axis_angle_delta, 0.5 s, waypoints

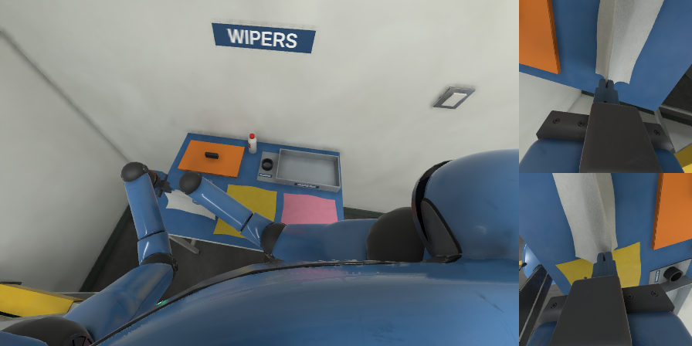R 484 92 102, 21 -9 -97, 88 -42 23, 2. L 572 267 102, 20 -9 -98, -88 43 -22, 3. Base. Head -16 58. Camera 95 -17 853, 51 -15 -85, -27 -96 0

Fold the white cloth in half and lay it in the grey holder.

right position: -0.6 -10.4 4.1; rotation: -0.10 -0.38 0.92 15.4; gripper: 0.0
left position: -5.5 -9.4 4.1; rotation: -0.08 -0.38 0.92 15.5; gripper: 0.5
base: 0.1 0.0 0.1
head: 0.1 -0.1
